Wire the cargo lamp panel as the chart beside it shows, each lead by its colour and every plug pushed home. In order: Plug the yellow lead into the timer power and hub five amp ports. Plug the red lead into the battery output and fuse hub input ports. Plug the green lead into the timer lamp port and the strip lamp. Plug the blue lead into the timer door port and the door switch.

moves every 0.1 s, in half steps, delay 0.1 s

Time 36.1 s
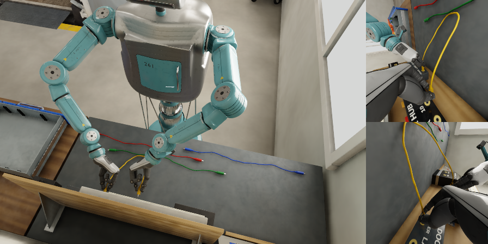C558 R414755329478560423597505476001t516535624i516556626m506545563e367682419 L450741324495562422595478477000t515463625i515441627m507456564e531662371

R496448526503500503500t500494500i499507500m500500502 L483498521499500511500
R485434522504500507500t499490500i499512500m500499505 L480496526499502513500
R470424514507500513500t499492500m500499503e499384494 L476496527500502515500
R460420506510500514500t499496500m500498505e511372495 L474496527500500516500
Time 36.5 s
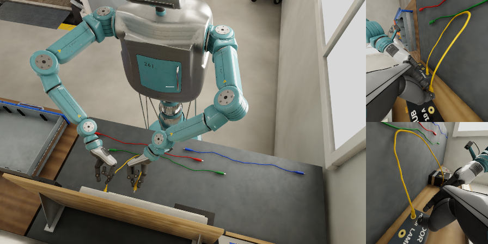C558 R411742334475561425597510476015t516526624i516566626m506544567e364665419 L446740329489561422596487476000t515463625i515441627m507455564e534668371

R459422500510500514500m500498504e519384501 L474496519500500515500
R463432501507502513500m500498504 L474496511499500511500
R471446501507502511500m500500502 L475498500500500506500
R480460501506500507500m500500502 L480500493
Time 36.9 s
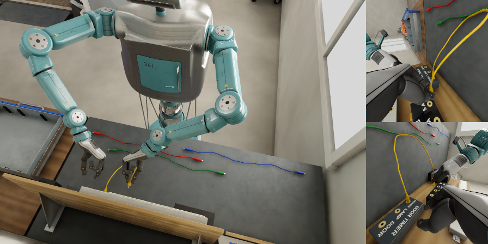C558 R403728335469562428595520476016t515525624i516569626m506542571e367644420 L440740331484560422597495476000t515463625i515441627m507456564e534674371

R489478499503500503500m500501502 L488498493
hold
hold
Rm500501501
Rm500501501
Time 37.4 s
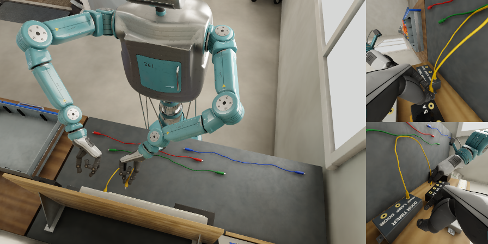C558 R401725334468563429595522477016t515525624i516569626m506543573e369641421 L439739330484560422597495476000t515463625i515441627m507456564e532674371

L498500490500502500500
L495500470500504500500
R500500500 L491498457500504500500
L492498459502504500500
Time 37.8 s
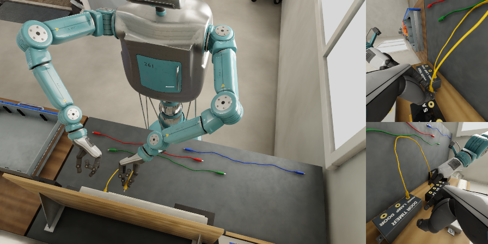C558 R402725334468563429595522476016t515525624i516569626m506543574e369641421 L438739325482560422596495474000t515463625i515441627m507456564e530673371

L493498471
L495498481
L497498486
L499500488
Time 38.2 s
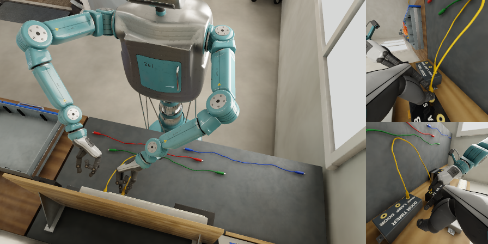C558 R402725334468563429595522477016t515525624i516569626m506543574e369641421 L436739321482561423596495473000t515463625i515441627m507455564e527672371

L500500490
hold
Li502512496
Lt500488496i502514496
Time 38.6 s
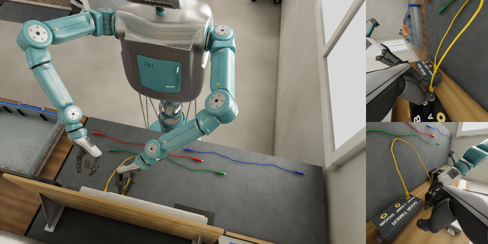C558 R401725335468563429595522476016t515525624i516569626m506543574e369641421 L436739320482561423596495473000t515463625i515441627m507455564e526671371

Lt500486495i502515495m500500499
Lt501484494i503517494
L502500493t501483494i503519493
L504500491
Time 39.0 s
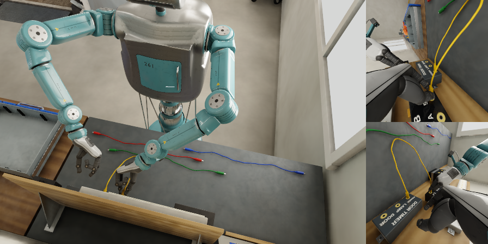C558 R401725335468563429595522476016t515525624i516569626m506543574e369641421 L436739319481561423596495473000t515462625i515441627m507455563e526671371

L503500489
L503500489
L503500489
hold
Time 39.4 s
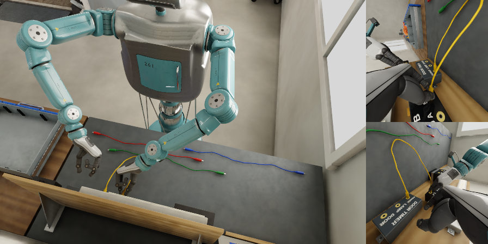C558 R401725335468563429595522476016t515525624i516569626m506543574e369641421 L436739319481561423596495472000t515462625i515442627m507455563e526671371

hold
L501500496t500487496i502514496
L500500500500500500500t500495499i501505499
L500500500t500501500i500499500
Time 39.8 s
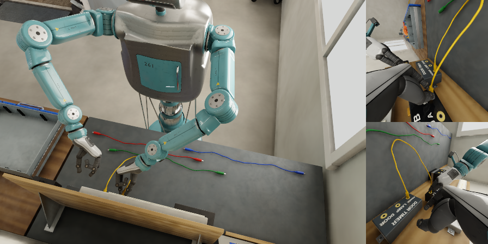C558 R401725334468563429595522476016t515525624i516569626m506543574e369641421 L436739319481561423596495472000t515463625i515441627m507455563e526671371

L500500502
L500506508498498500500t500502499i499498499
L500510518498496500500
L502514524498494500500t500505499i499495499m500500502
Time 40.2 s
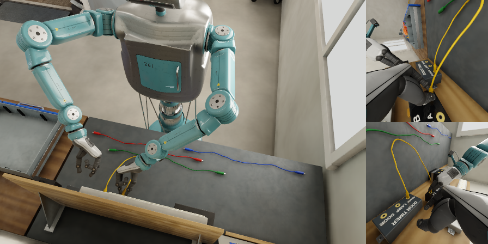C558 R401725334468563429595522477016t515525624i516569626m506543574e369641421 L436740321482560422596495474003t515466625i515439626m507455563e527673371

L500512523498494500500t500510500i499492499m500501505
L500508515t501507500i500494499m500501504
Lt500503500i500498500m500503505
Lm500502504
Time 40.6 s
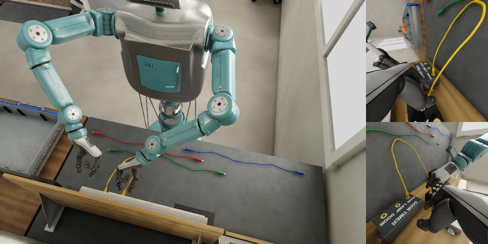C558 R401725334468563429595522477016t515525624i516569626m506543574e369641421 L437741324484560421597495476013t515473624i515432625m507457568e529676371

Li500501500
Lm499500502
Lt500495500i500507500m499498504
Li500506500
Li501506500m500498502
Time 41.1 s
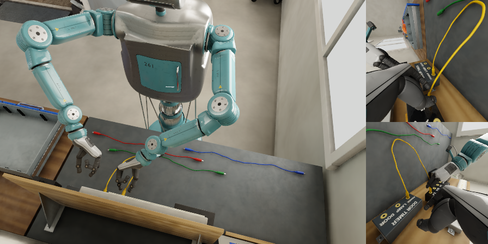C558 R401725334468563429595522477016t515525624i516569626m506543574e369641421 L437741324484560421597495476007t515469624i515437626m506457574e529676371

Lt500496500i501507500
Lt500496500i501506500
Lt500496500i501507500
Lt500496500i501507499
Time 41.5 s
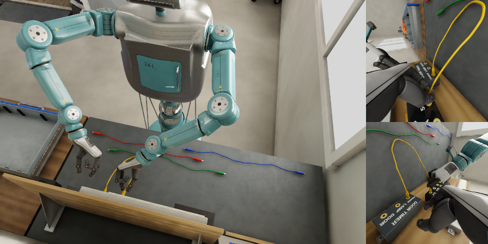C558 R401725334468563429595522477016t515525624i516569626m506543574e369641421 L437741324484560421597495476000t515465624i516444626m506456574e529676371

Lt500496500
Lt500499500i500502499
Lt500495498i501506498m500500499
Lt500494498i501508498m500500497
hold
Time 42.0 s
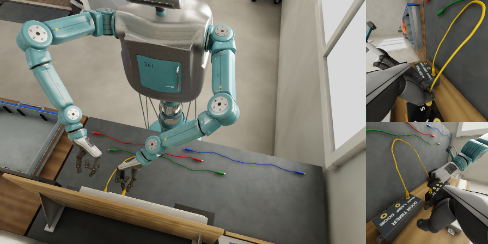C558 R401725334468563429595522477016t515525624i516569626m506543574e369641421 L437741324484560421597495476000t515463624i517448626m506456574e529676371

Lt501494498m500500497
Li501507497m500500497
L498496499t501493498i501508497m500500497
L495494497m500500497
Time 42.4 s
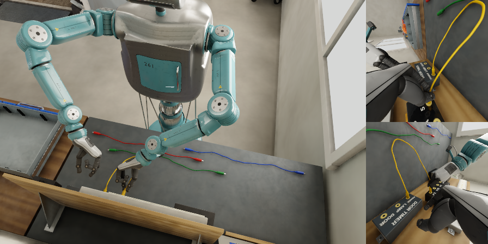C558 R401725334468563429595522477016t515525624i516569626m506543574e369641421 L437741324484560421597495476000t515463624i517449625m506456569e528675371

L497494495m500500497
L498496490m500500497
L500496485t500492498i501508497m500500497
L500498485t500495499i501504499m500499498
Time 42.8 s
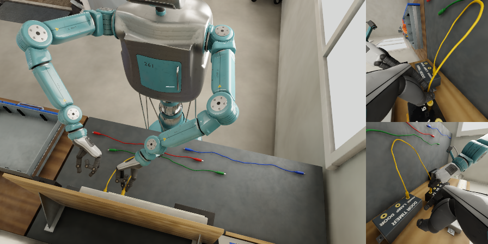C558 R402725334468563429595522476016t515525624i516569626m506543574e369641421 L436740323484560422597495476000t516461624i517452624m506456566e527674371

L500496484i501505498m500499498
L500496485t500494498
L501498489i501506498
Lm500500499
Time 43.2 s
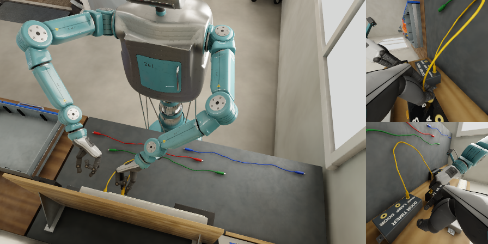C558 R401725334468563429595522476016t515525624i516569626m506543574e369641421 L436740320484560421597495476000t515461624i517452625m506455563e527674371

L500500502
L500500506t501492498i501508497
Lt501493498i501505498
Lt501495499i500503499m500500501
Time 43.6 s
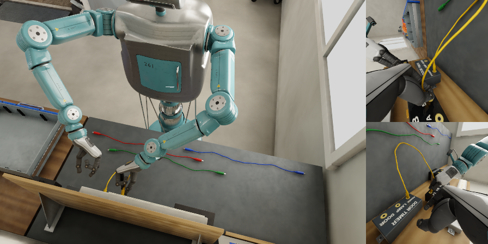C558 R401725334468563429595522477016t515525624i516569626m506543574e369641421 L436740320484560421597495476000t515462624i518452625m506455563e527674371

Li500502499m500501503
Lm500501504
hold
Lt501495499i500501500m500500503
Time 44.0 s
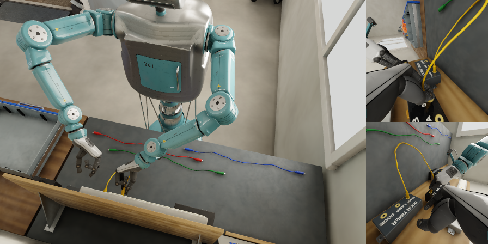C558 R401725334468563429595522477016t515525624i516569626m506543574e369641421 L436740321484560421597495476000t515462625i517452625m506456566e527674371

Lt501495499m500500503
Lt500499499i499496501m500500503
Lt500507500i498488501m500500504
Lt500512500i497480502m500500505
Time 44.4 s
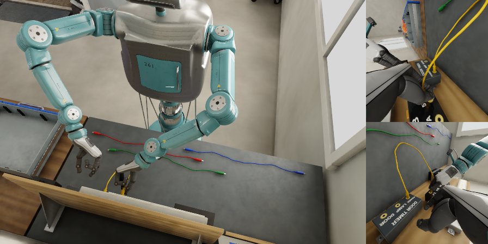C558 R402725334468563429595522477016t515525624i516569626m506543574e369641421 L436740321484560421597495476000t515462624i517449625m506456570e527674371

L499500502i498483499
L500502508i499491499
L501504512i500498499
L503506514
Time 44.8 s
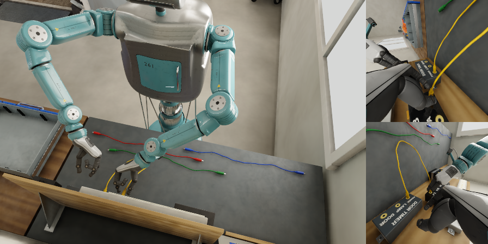C558 R401725334468563429595522477016t515525624i516569626m506543574e369641421 L436740322484560421597495476014t515473625i515432625m506456574e528675371

L503506514
L502504508
L500502502
hold
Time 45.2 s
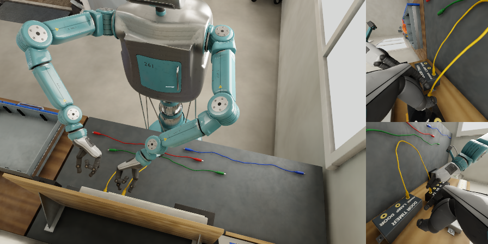C558 R401725334468563429595522477016t515525624i516569626m506543574e369641421 L436741324484560421597495476015t515474625i515432625m506456574e529675371

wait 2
Lt500496500i500503500
Lt500494500i500505500
L500502502t500494500i500505500
Lt500495500i500506500
